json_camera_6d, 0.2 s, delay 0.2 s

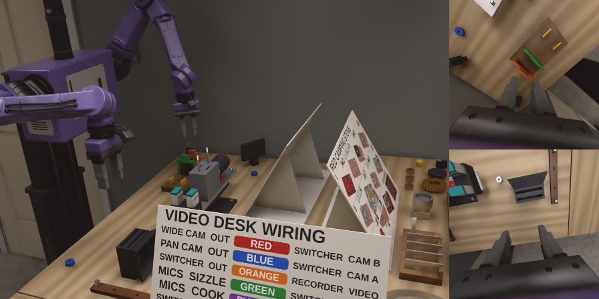R -301 78 1217, 7 93 37, -37 37 -85, 54. L -131 -65 1718, 8 92 38, -99 13 -11, 28. Base. Camera 755, -8 -92 -37
{"right": {"position": [-0.301, 0.078, 1.217], "rotation": [0.927, 0.075, -0.368, -0.369, 0.368, -0.854], "gripper": 0.054}, "left": {"position": [-0.131, -0.065, 1.718], "rotation": [0.151, 0.368, -0.918, -0.985, 0.128, -0.111], "gripper": 0.028}, "base": [0.000, 0.000, 0.000]}

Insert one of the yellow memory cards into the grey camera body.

{"right": {"position": [-0.301, 0.078, 1.217], "rotation": [0.927, 0.075, -0.368, -0.368, 0.369, -0.853], "gripper": 0.054}, "left": {"position": [-0.186, 0.021, 1.674], "rotation": [-0.317, 0.383, -0.868, -0.945, -0.052, 0.322], "gripper": 0.028}, "base": [0.000, 0.000, 0.000]}
